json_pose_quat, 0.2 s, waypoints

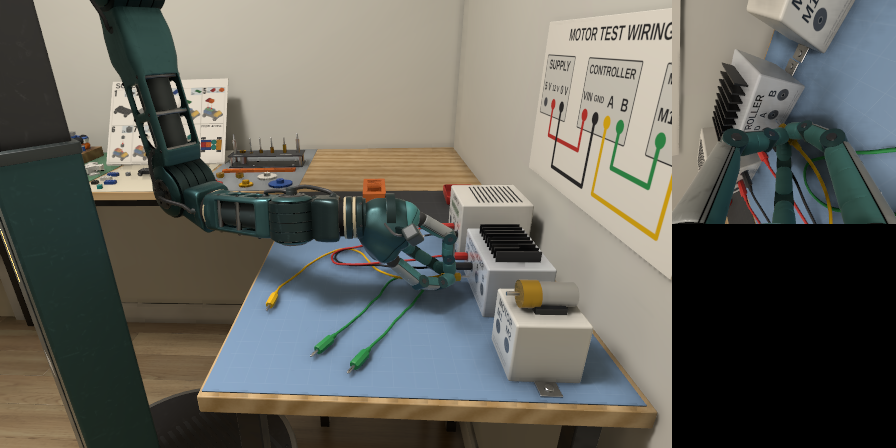R 287 -484 47, 59 -52 -63, -36 52 -77, 1, tips 0 -3 146, 9 5 151, -12 7 151. Base. Camera -211 -781 364, 63 68 -39, 72 -69 -3
{"arm": {"position": [0.287, -0.484, 0.047], "rotation": [0.208, -0.307, 0.848, -0.379], "gripper": 0.001, "thumb": [0.000, -0.003, 0.146], "index": [0.009, 0.005, 0.151], "middle": [-0.012, 0.007, 0.151]}, "base": [0.000, 0.000, 0.000]}

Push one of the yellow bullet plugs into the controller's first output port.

{"arm": {"position": [0.291, -0.489, 0.047], "rotation": [0.207, -0.305, 0.849, -0.380], "gripper": 0.000, "thumb": [0.000, -0.001, 0.145], "index": [-0.007, -0.004, 0.140], "middle": [0.004, -0.002, 0.141]}}
